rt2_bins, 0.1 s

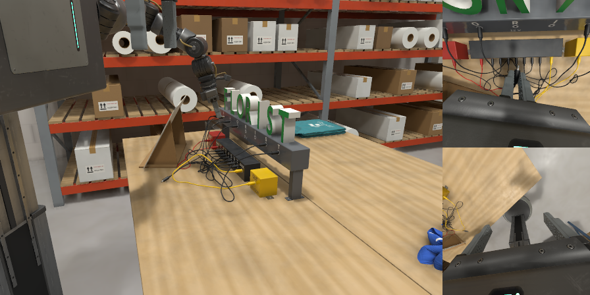R 380 -76 534, 0 0 -100, 0 -100 0, 110. L 305 718 242, 26 15 -95, 28 -96 -7, 11. Base. Camera 580 -557 530, -19 93 -32, 98 20 -1

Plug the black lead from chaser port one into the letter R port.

0 128 128 128 128 128 128 0 138 138 126 126 124 139 254 128 128 128
